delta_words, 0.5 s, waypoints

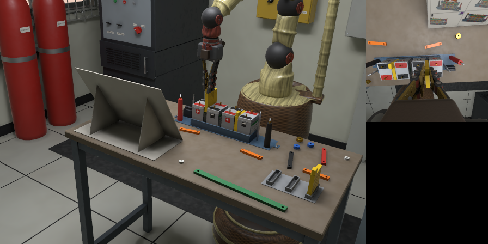R 115 522 1470, 0 100 0, -82 -1 57, 12. Base. Camera 713, 1 42 91, 100 -2 0

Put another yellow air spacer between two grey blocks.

R left 1 down 13 tipaway 0 close 12 B500500500
